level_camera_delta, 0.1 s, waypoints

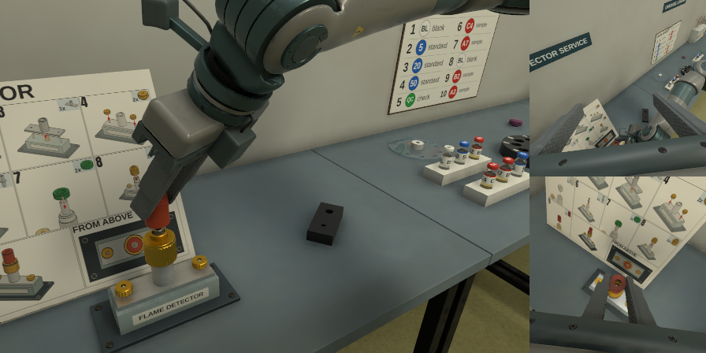R -120 236 391, -50 81 30, 51 0 86, 27. L -98 -188 318, 13 55 82, 99 -6 -12, 128. Camera 402, 1 46 89, 100 -3 0

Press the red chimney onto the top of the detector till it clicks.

R501501499500500500490 L501499501500500500500
